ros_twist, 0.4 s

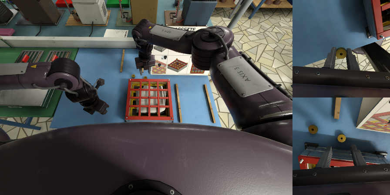R 571 11 82, -1 0 -100, 22 -97 0, 44. L 292 228 130, 0 0 -100, -45 -89 0, 23. Base. Camera 117 3 668, 42 0 -91, 1 -100 0

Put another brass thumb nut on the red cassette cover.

right_twist: {linear: {x: 0.005, y: 0.002, z: -0.063}, angular: {x: 0.00, y: -0.01, z: -0.08}}
right_gripper: {position: 0.044}
left_twist: {linear: {x: 0.000, y: 0.000, z: 0.000}, angular: {x: 0.00, y: 0.00, z: 0.00}}
left_gripper: {position: 0.000}
cmd_vel: {linear: {x: 0.000, y: 0.000}, angular: {z: 0.000}}
